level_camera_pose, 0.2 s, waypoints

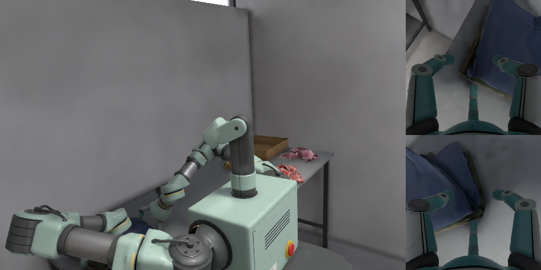R -272 640 1133, -51 76 41, 83 56 -2, 81, tips 0 -48 146, 42 24 147, -43 25 146. L -434 640 929, -52 75 41, -20 -56 80, 80, tips 0 48 147, 42 -24 147, -42 -24 147. Base. Camera 1492, -2 24 97, 100 8 0
R432660533449576541583556498081t500500500i500500500m500500500 L391660482448575541480444580080t500500500i500500500m500500500 B500500500

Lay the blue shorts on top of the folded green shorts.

Rm501499500 L391660482448576540480444580080m499499500
